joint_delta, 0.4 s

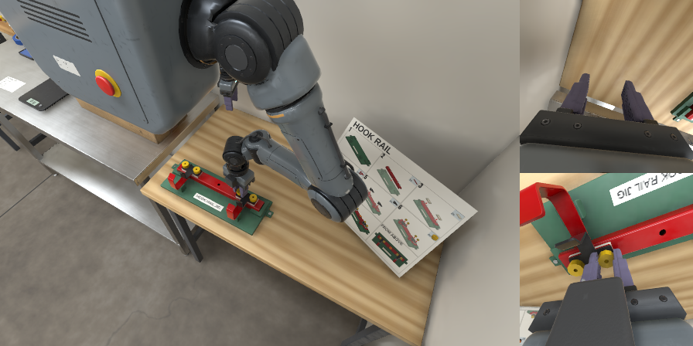R joints 0 36 -67 108 -43 -69 -59, 137 -113 66, 0 0 -100, 17 99 0, 23. L joints 57 22 -93 75 -66 -25 -117, 448 119 125, 0 0 -100, -97 -26 0, 52. Torso joints 715. Base. Camera -300 -445 917, 51 30 -81, 50 -87 -1

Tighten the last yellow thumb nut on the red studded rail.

R369474616514670465740477 L500501500502499500501500
